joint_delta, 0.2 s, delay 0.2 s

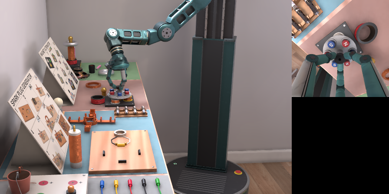R joints 57 42 53 40 -102 84, 412 -381 881, -1 0 -100, -69 -72 0, 22, tips 0 -21 150, 16 9 151, -16 9 151. Torso joints 720. Base. Camera 2237 277 1470, -91 -26 -31, -28 96 1

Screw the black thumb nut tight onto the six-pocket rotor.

R481372740395732989485t500526485i466481472m535480471 B500500500
